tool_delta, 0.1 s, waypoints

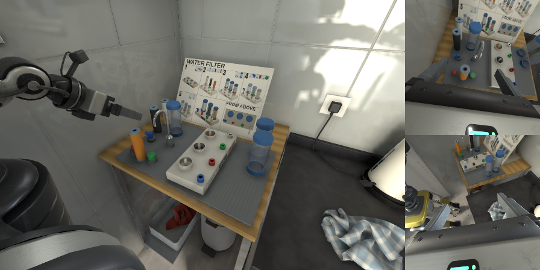R 371 131 51, -58 59 56, 65 -7 76, 110. L -225 226 438, 40 64 66, 86 0 -51, 110. Base. Head 41 35. Camera 1308, 0 58 82, 100 0 0

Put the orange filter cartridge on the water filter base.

R500500500 L493493498503498498500 B500500501 E499500
